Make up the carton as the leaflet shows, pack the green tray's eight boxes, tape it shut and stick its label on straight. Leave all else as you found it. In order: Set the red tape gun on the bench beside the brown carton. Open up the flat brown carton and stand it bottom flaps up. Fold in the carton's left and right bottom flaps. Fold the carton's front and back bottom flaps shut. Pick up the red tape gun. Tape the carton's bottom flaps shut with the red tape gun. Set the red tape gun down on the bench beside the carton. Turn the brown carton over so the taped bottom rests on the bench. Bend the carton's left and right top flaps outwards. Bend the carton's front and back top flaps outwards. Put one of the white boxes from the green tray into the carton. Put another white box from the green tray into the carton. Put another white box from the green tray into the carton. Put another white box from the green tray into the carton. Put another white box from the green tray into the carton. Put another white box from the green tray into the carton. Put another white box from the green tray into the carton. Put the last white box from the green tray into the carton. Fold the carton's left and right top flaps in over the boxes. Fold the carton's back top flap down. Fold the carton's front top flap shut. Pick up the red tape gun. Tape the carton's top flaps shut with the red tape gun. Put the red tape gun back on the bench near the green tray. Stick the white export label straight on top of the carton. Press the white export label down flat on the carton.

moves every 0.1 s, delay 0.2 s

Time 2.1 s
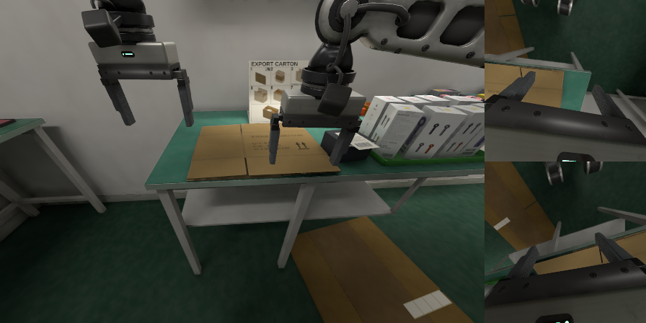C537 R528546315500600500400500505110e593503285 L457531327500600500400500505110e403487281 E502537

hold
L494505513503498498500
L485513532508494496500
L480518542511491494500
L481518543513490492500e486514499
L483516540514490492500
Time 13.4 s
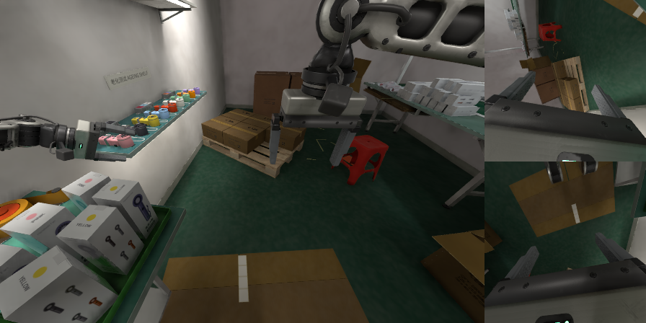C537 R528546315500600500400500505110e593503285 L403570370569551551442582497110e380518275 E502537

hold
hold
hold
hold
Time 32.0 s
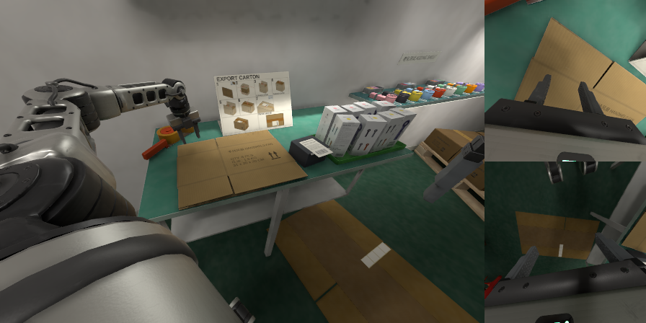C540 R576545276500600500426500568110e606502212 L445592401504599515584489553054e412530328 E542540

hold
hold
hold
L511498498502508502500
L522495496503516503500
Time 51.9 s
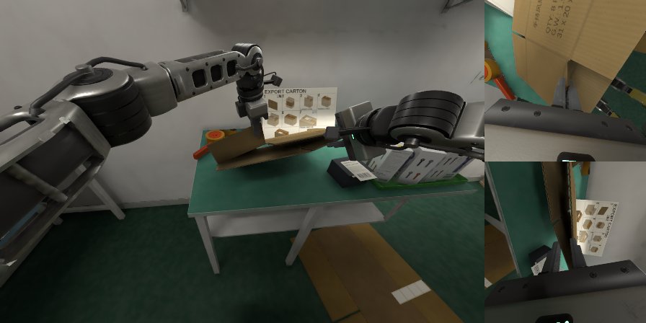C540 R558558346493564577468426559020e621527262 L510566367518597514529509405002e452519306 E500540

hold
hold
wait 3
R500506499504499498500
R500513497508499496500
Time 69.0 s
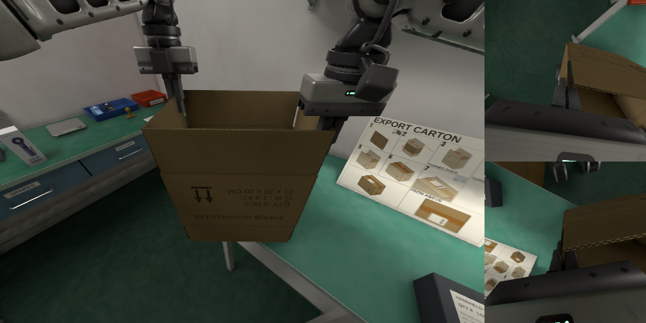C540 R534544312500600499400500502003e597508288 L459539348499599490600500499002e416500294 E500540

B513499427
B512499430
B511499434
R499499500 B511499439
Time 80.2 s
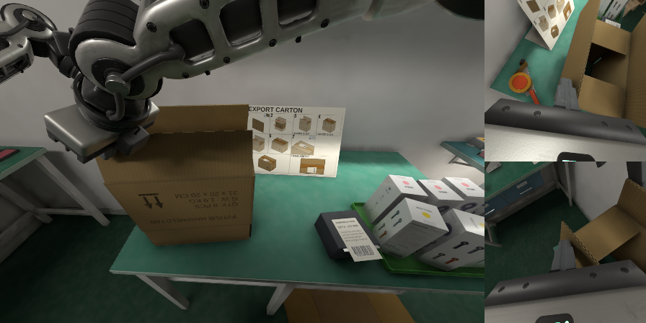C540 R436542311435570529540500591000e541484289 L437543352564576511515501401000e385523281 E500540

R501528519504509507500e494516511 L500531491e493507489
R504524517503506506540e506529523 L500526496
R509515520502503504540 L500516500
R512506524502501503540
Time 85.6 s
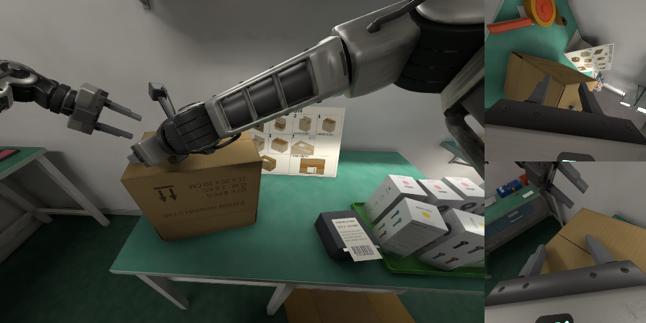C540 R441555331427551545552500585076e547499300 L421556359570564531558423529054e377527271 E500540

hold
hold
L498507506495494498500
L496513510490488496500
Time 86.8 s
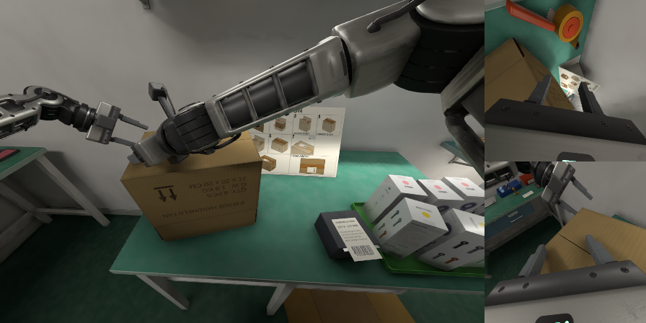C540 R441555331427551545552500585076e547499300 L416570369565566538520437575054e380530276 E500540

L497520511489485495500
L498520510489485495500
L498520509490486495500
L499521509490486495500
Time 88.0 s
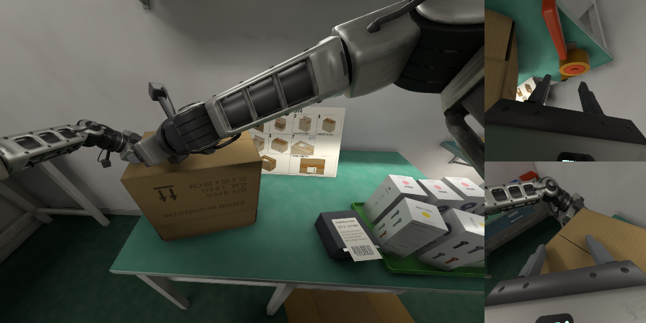C540 R441555331427551545552500585076e547499300 L417597380552572546450482585054e388538285 E500540

L507525503492485496500
L506522502493487497500
L505515501495492497500
L502508501498495498500
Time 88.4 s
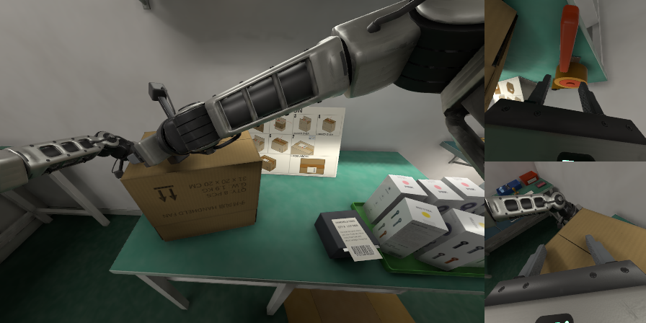C540 R441555331427551545552500585076e547499300 L420608381546575548431496572054e391541287 E500540

L501504500
L500502500
hold
hold
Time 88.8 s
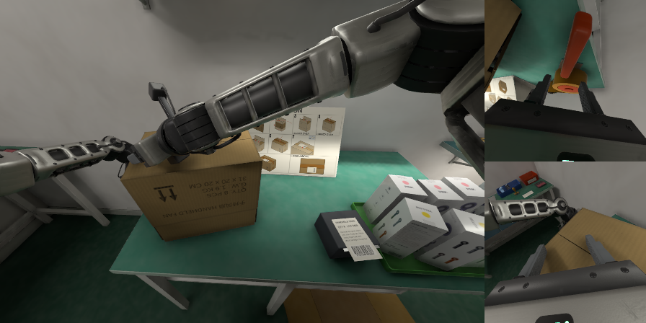C540 R441555331427551545552500585076e547499300 L421611381545575549426500568054e392542288 E500540

L500501501499500500500
hold
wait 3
L502516503
L504531505500499500500
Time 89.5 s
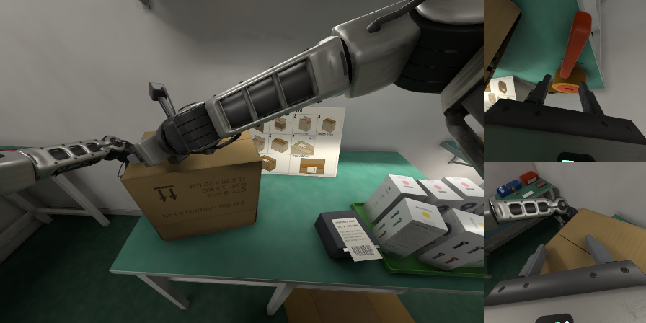C540 R441555331427551545552500585076e547499300 L421611381544576548426500568054e393542288 E500540

L503535504
L500529502
L499519500
L499510500
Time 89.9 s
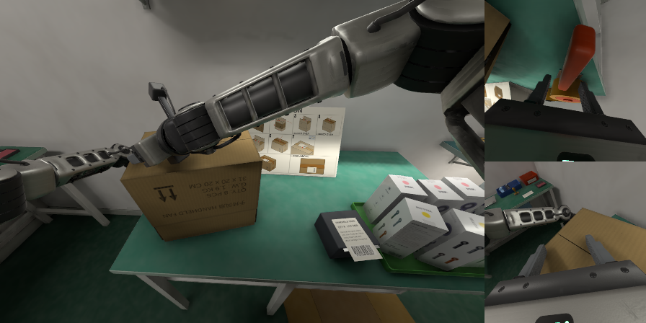C540 R441555331427551545552500585076e547499299 L422621382544576548426500567054e398549291 E500540

hold
hold
L500501501500500500460
L499501501500500500460
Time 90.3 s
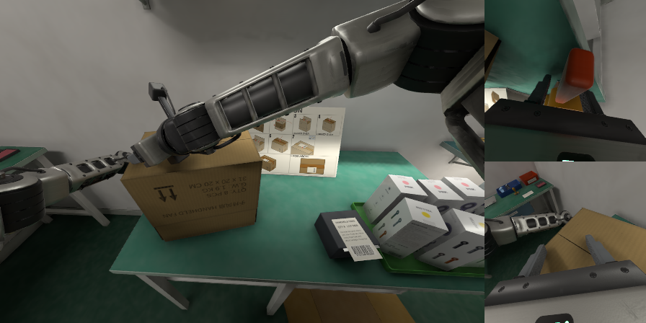C540 R441555331427551545552500585076e547499300 L422627382544575549426500567054e400553291 E500540

L500501501500500500460
hold
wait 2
L499501500500500500474
hold
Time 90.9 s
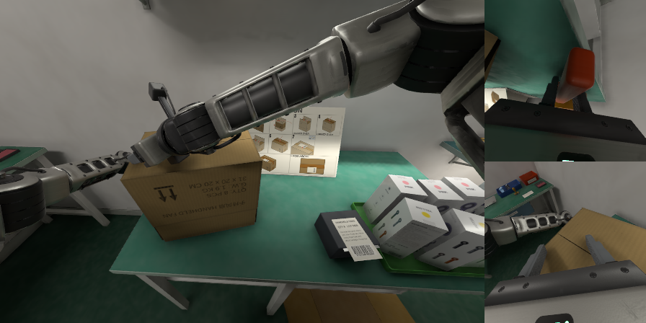C540 R441555331427551545552500585076e547499300 L422627382544575549426500567021e400553291 E500540

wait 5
L499488501
L500473502500500501500
L501461512503504506500
L501458519505509511500e504472509
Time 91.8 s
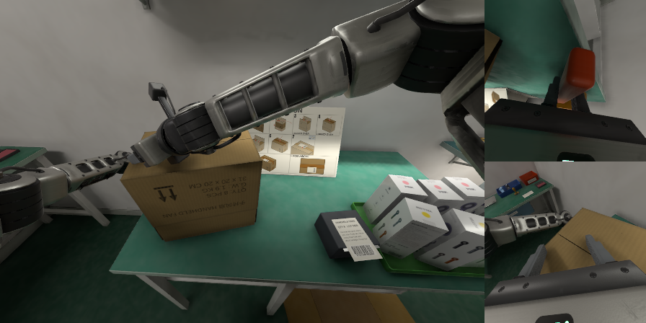C540 R441555331427551545552500585076e547499299 L422625381544576548426500567022e399551291 E500540

L504457521506511513500e508471511
L507457519506510513500e508471509
L512458516506510513500e509471509
L515459515506511513500
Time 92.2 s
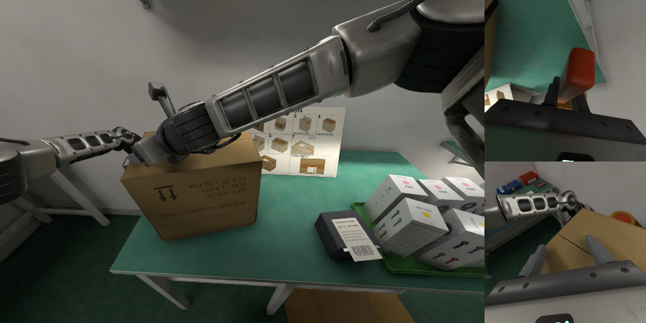C540 R441555331427551545552500585076e547499299 L422607388536581547435486575022e400538295 E500540

L519459512506511513500
L520459510506510513500
L523459507505511513500
L526459505505511513500
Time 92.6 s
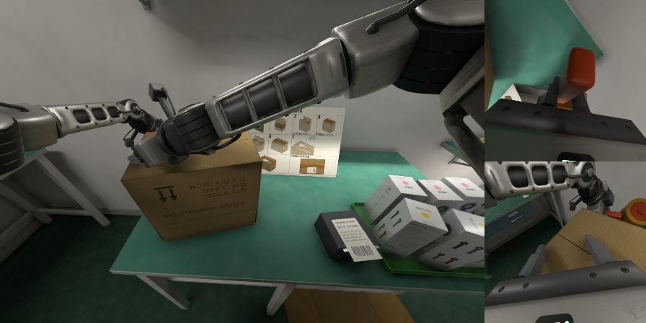C540 R441556331427551545552500585076e547499300 L429590394526584548453468582022e406526298 E500540

L529459502505511513500
L530460499505511513500
L532461497505511512500
L534461496505511512500e514479498
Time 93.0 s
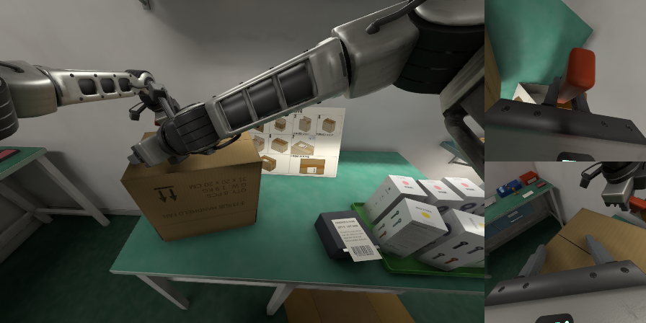C540 R441556331427551545552500585076e547499300 L440572396515586550476454586022e413513300 E500540

L535461493505511513500
L536462491505512512500
L536463489504512512500
L536465487504511512500
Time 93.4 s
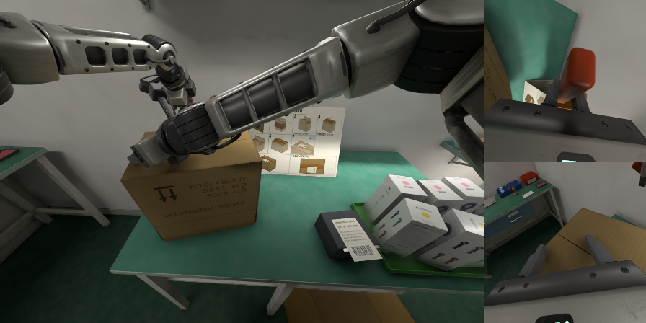C540 R441555331427551545552500585076e547499299 L455554393505584554502446584022e421502299 E500540

L536466485505511512500
L536467484504512512500
L536469482504512512500
L536470481504512512500
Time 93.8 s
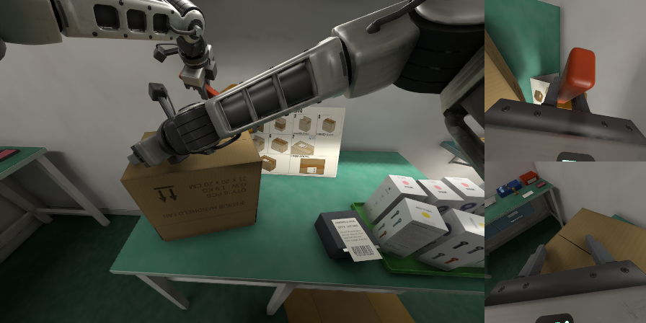C540 R441555331427551545552500585076e547499299 L471538387498581558528445578022e430492296 E500540

L534473480504512512500
L533475480504512512500
L532478479503512512500
L530481479503512512500
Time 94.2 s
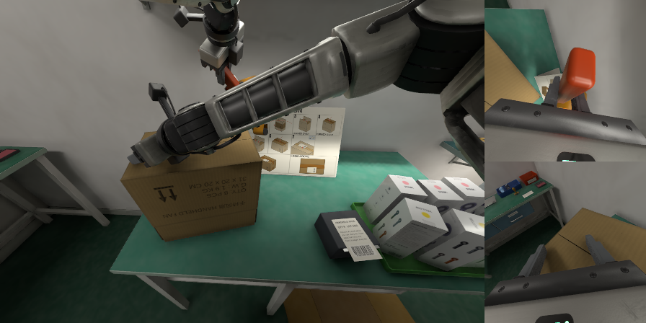C540 R441555331427551545552500585076e547499300 L487525377493577563553449568022e440484292 E500540

L528484479503513512500
L526487479503513512500
L524491480503513512500e515490487
L522495481502513512500
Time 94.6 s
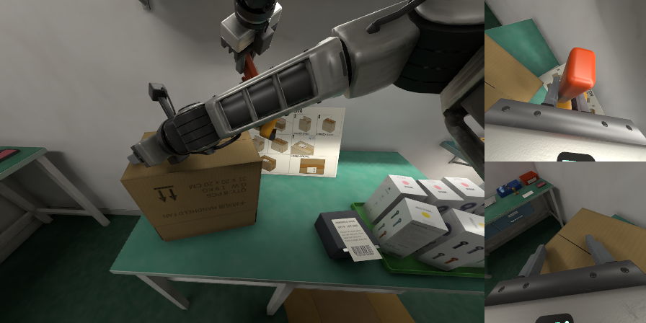C540 R441555331427551545552500585076e547499300 L501517367490572568575460553022e448479287 E500540

L519499483502512512500
L517504484502512511500
L513508487501512510500
L509510491501511509500
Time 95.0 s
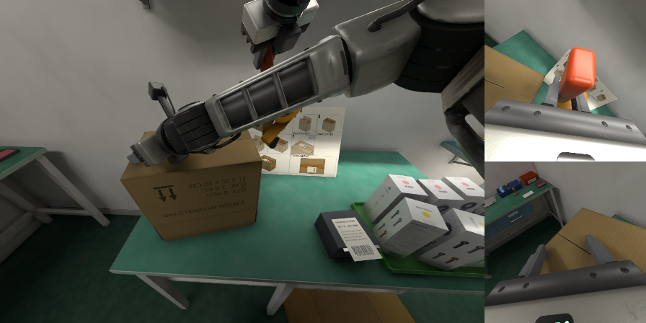C540 R441555331427551545552500585076e547499299 L511514358490568573590475535022e454475282 E500540

L506509495500508506500
L503505497500504503500
hold
hold
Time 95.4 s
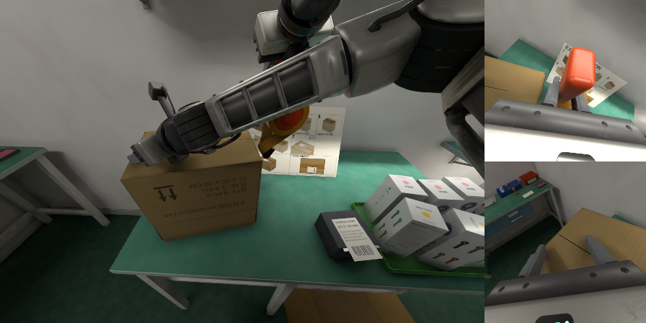C540 R441555331427551545552500585076e547499299 L516518354492565575597488520022e456474281 E500540

hold
L499500501500500500500
L498500501
L489500499500500498500
L479500498501500496500
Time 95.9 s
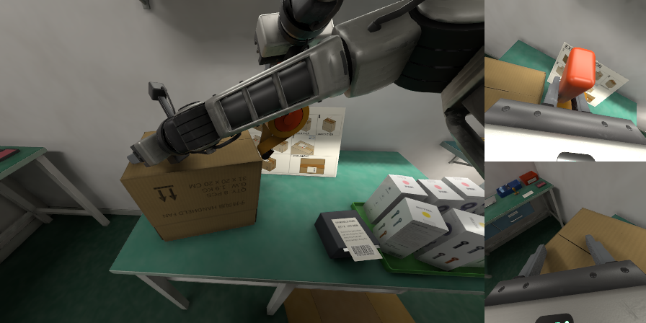C540 R441555331427551545552500585076e547499299 L516519353492565576598490519022e456474281 E500540

L478500497501500496500
L482500497500500497500
L486500498500500497500
L487500498
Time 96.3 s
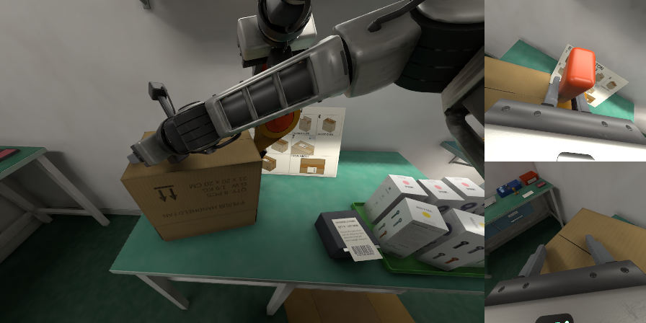C540 R441555331427551545552500585076e548499299 L509519352495565576597485518022e448472280 E500540

L489499499500499501500
L492500500
L494501500
hold
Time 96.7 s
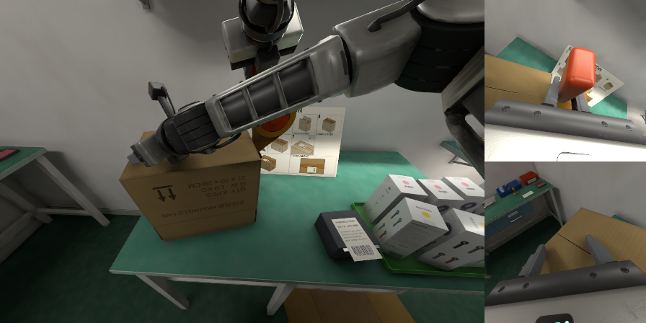C540 R441555331427551545552500585076e547499299 L505519351499564577596479518022e441471279 E500540

hold
hold
L495491500499500503500
L494481500499500502500
L494476500
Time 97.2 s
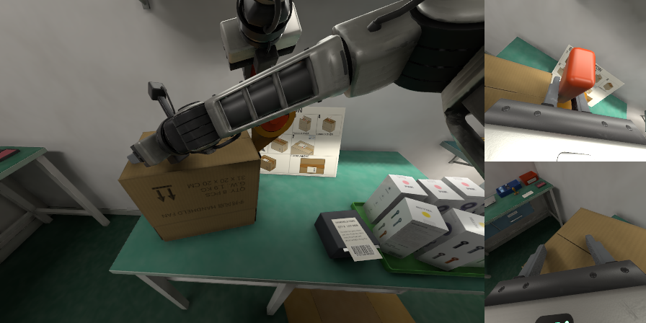C540 R441555331427551545552500585076e547498299 L505519351499564577596479519022e441471279 E500540

L494477500500500501500
L492480500500500500500
L488484499500500499500e492495492
L483489497501500499500
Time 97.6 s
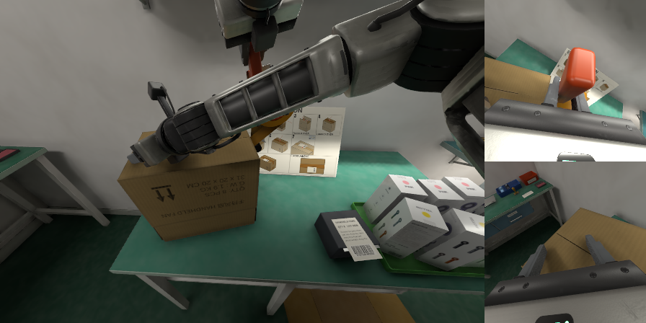C540 R441555331427551545552499585076e547498299 L503510351500564577596477518022e438470277 E500540

L478494496501500500500
L474499496500500500500
L471502496499499499500
L472504496499499499500
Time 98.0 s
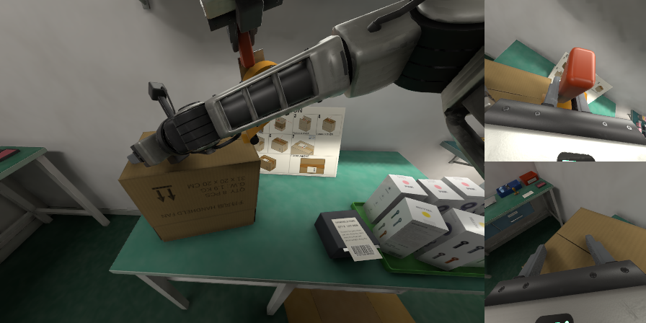C540 R441555331427551545552500585076e547499300 L497504350504562578594472518022e431468273 E500540

L473504496500500498500
L475504497500500498500
L478504497500500498500
L485503499500500499500
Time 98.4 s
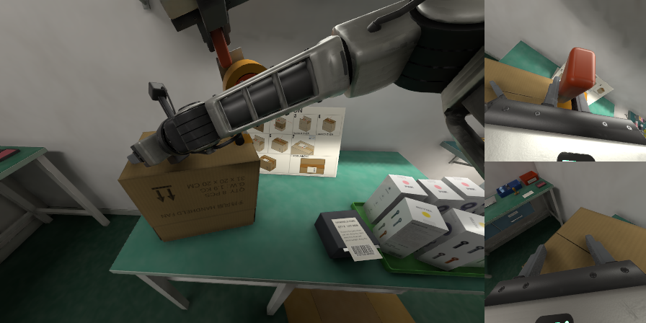C540 R441555331427551545552500585076e547499300 L485504347506562578593468518022e419469270 E500540

L491503500
hold
hold
hold
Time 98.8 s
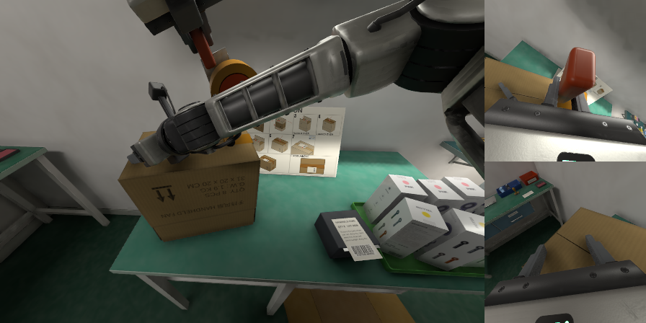C540 R441555331427551545552500585076e547499300 L479504346508561579592465518022e411471268 E500540

R506497497498500497460e500483492
R515485494498499497460e508470485
R528484492499499497460e522473485
R539495488499498497483e533483489
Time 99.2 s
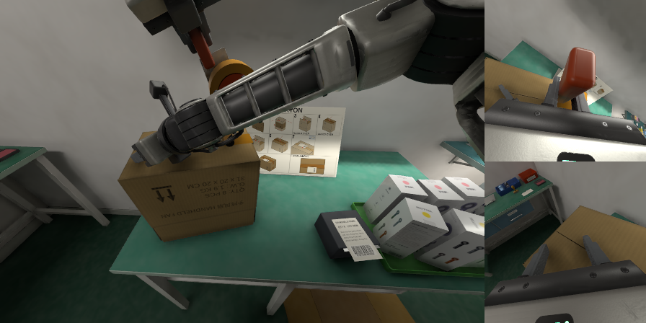C540 R444554330427553544552500585052e548496298 L479505346508561578592465518022e411471267 E500540

R544501487499498497500e537488490
R543503487498498497500e537490488
R537507488498498497500e532495490
R529511490499498498500e525501495
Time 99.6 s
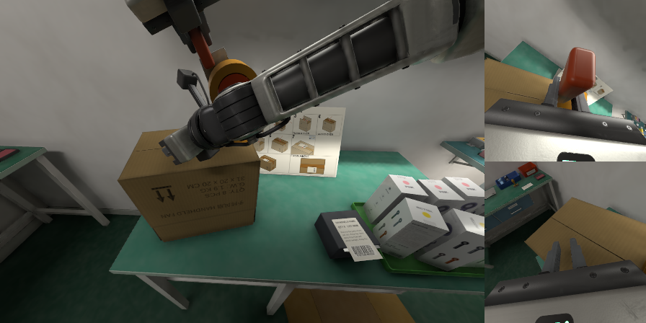C540 R460551325429556541550500587020e561488293 L479504346508561578592465518022e411471267 E500540

R516516495
R505518498 L498503500
R500512500 L487504498500500499500e485509500
L474505496500500497500e471517497
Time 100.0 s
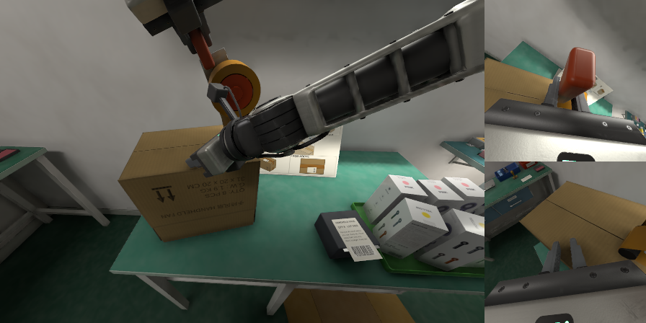C540 R470555322428558539548500588020e572489291 L478505346508561579592465518022e411471268 E500540

R499512500 L468506496500500496500
L468507496500500496500
L469507495500500497500e469523492
L469507495500500498500e470526493
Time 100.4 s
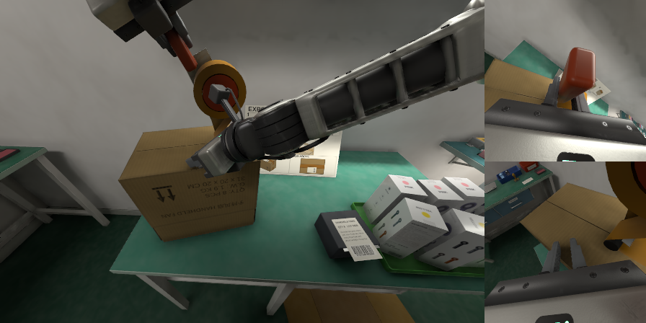C540 R471555322428556540548499588020e574492292 L468505344512560579589458517022e401477266 E500540

L468507496500499498500
L467508496500499498500
L468508496500500498500
L468508496500500498500
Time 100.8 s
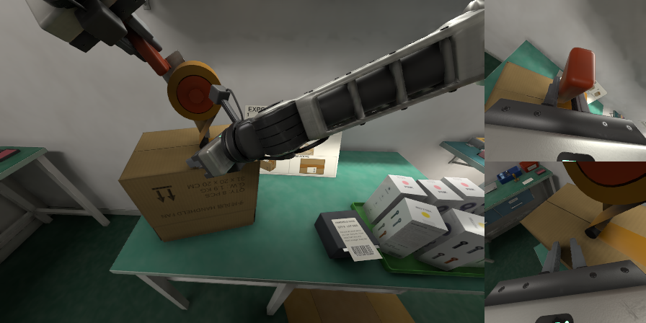C540 R471555322428556540548500588020e574492293 L455507341517557580586451517022e387488261 E500540

L468508496500500498500
L468507496500500499500
L468507496500500499500
L470507496500500499500
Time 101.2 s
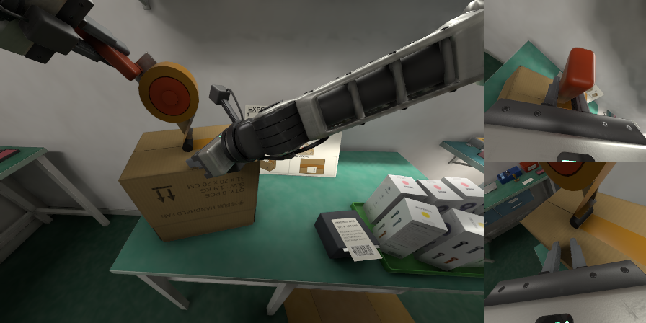C540 R471555322428556540548500588020e574492293 L441508339521554581582444516022e376500254 E500540

L481506498
L493505501499500502500
hold
hold
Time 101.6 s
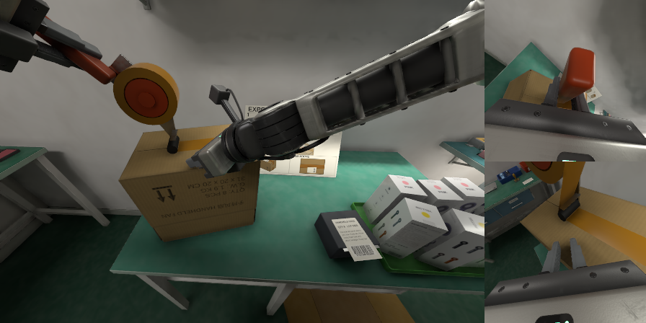C540 R471555322428556540548500588020e575492293 L431509337524552582579440515022e371511247 E500540

L486505500499500501500
L473506497500500499500
L467507496500500498500
L468506496500500498500
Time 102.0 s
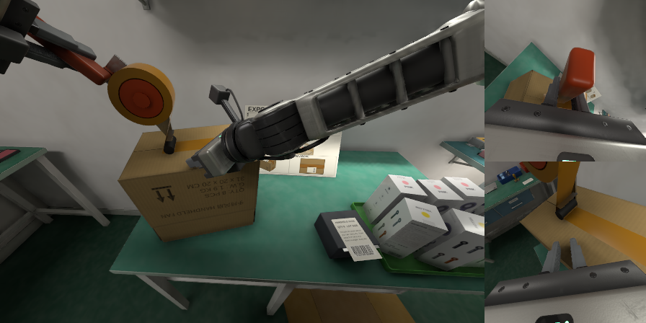C540 R471555322428556540548500588020e574492293 L427510336525552582578439515022e370513246 E500540

L469506496500499498500
L468505496500499498500
L470505496500500498500
L473505496500500498500
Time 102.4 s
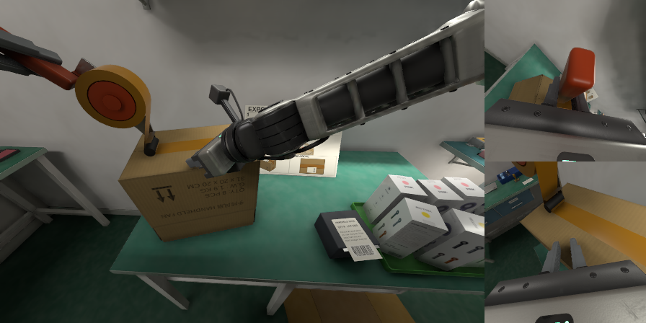C540 R471555322428556540548500588020e574492293 L414511333528549583573434515022e367525239 E500540

L475504497500500498500
L476504497500500499500
L477504497500499499500
L478505497500499498500
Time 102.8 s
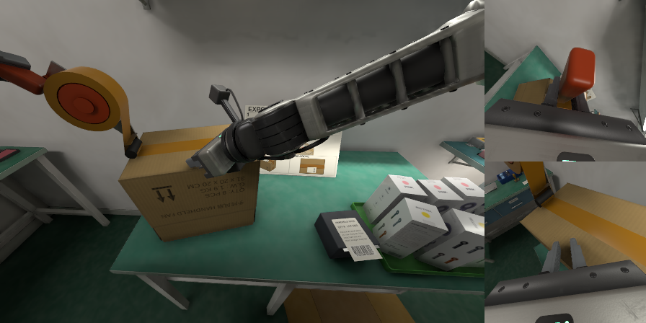C540 R471555322428556540548500588020e574492293 L402513331531547583570430514022e367533234 E500540

L482510498502500495500
L488518499502500493500
L498516501502499493500
L507509502502500493500
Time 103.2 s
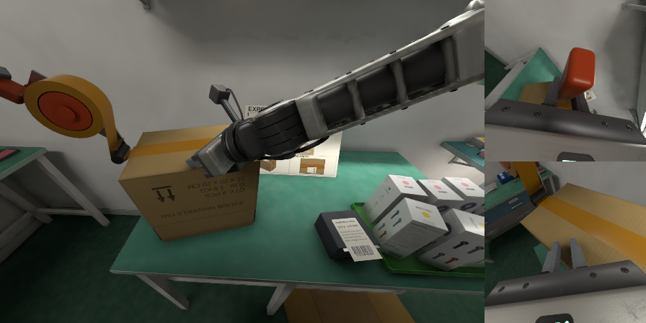C540 R471555322428556540548500588020e574492292 L393517330532546583568428514022e367538230 E500540

L506510501501500495500
L501514501500500496500
L499516501501500495500
L499516500501500494500
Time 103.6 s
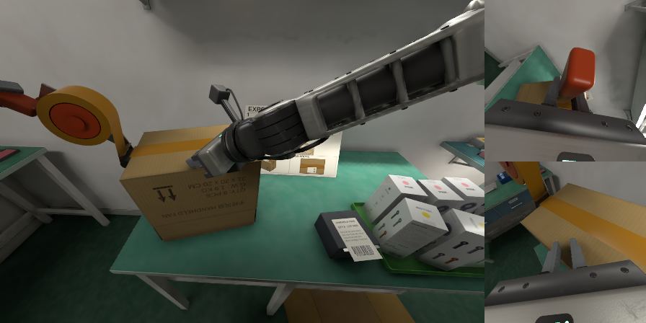C540 R471555322428556540548500588020e574492293 L394523330533543584564424513022e368543227 E500540

L499516500501500494500
L499516501
L500515501501501495500e504512495
L500512500501501495500
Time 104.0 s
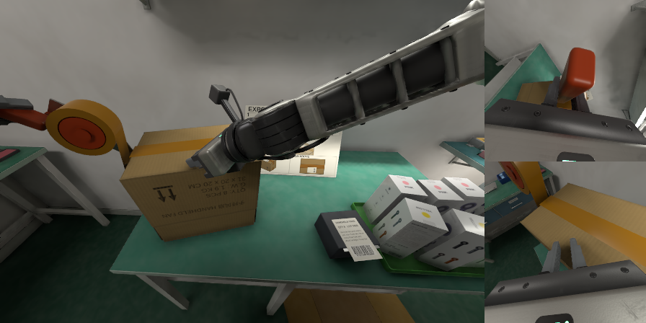C540 R471555322428556540548500588020e574492293 L393531329535541584561422513022e370547223 E500540

L500508500501500495500
L501504501
hold
hold
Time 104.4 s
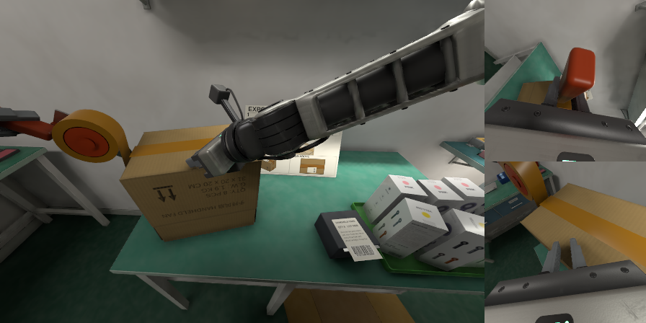C540 R471555322428556540548500588020e574492292 L392536329536539584559420512022e371551221 E500540

hold
L511493503499500503500
L519487505498500509500
L522485506497500512500
L522485505497500512500
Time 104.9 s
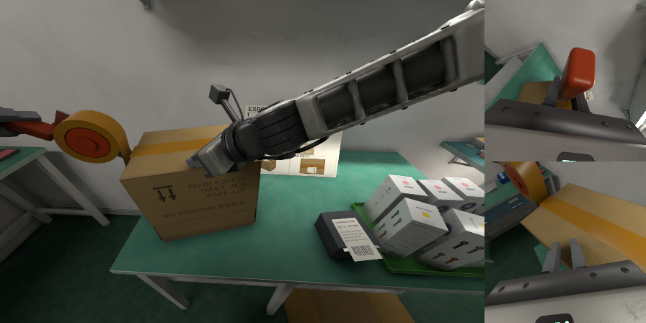C540 R471555322428556540548500588020e575492293 L393535329535541584562423512022e371549222 E500540

L521485505498500512500
L520485505498500510500
L514491504499500505500
L505497502
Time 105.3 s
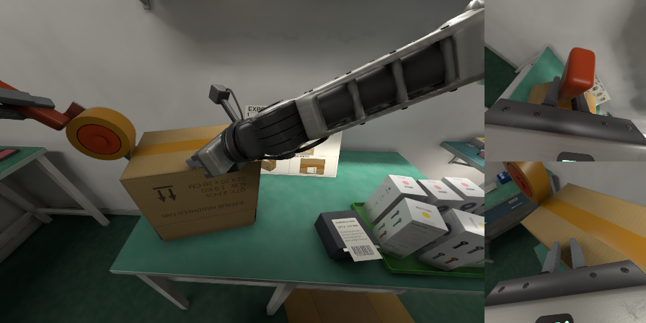C540 R471555322428556540548500588020e575492293 L402529331524552582578440516022e368538229 E500540

L489502499
L478503497
L479502497
L488501498500500499500
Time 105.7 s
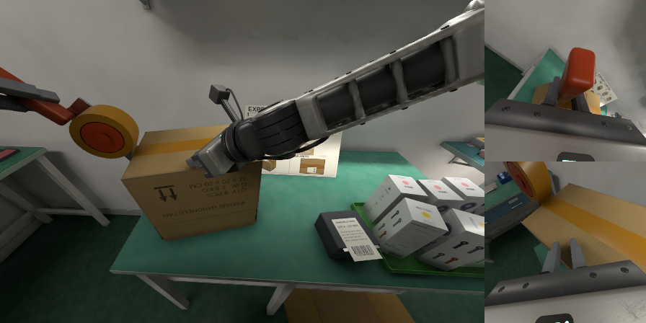C540 R471555322428556540548500588020e574492292 L403527331521554581582444516022e367536231 E500540

hold
hold
hold
R500493499
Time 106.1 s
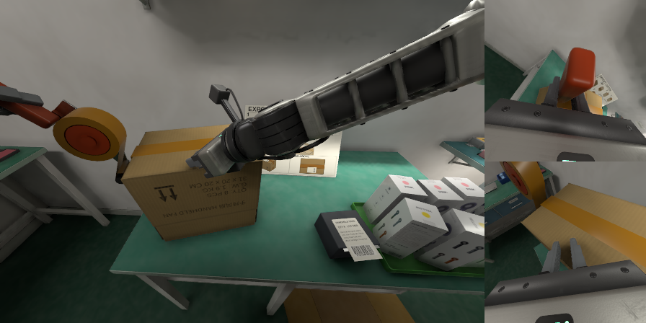C540 R471555322428556540548500588020e574492292 L397528330521554581581444516022e367538229 E500540

R501476500497501498540e488461475 L498501502500499499500
R500470503496507502540 L487508506500494498500e501504502
R503480503494513504540 L477515510499488497500
R505487505492515506540 L474518514499485495500
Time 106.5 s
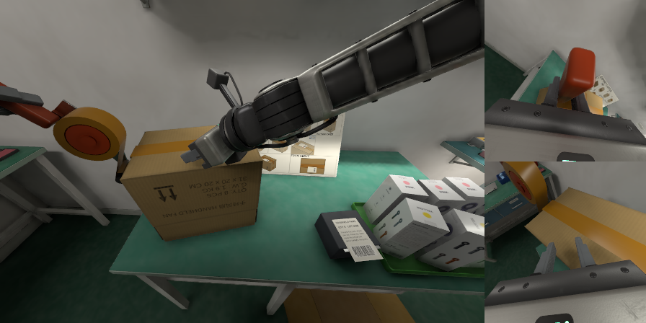C540 R471549322429558540550502587054e572484287 L396528331520555582581444518022e368538228 E500540

R506489506491515506500 L477518514500485494500
R506490505490514506500 L480516512500486494500
R507489505489513505500e501491491 L482514512500487493500
R509491505487513504500e500488489 L486513514500487492500
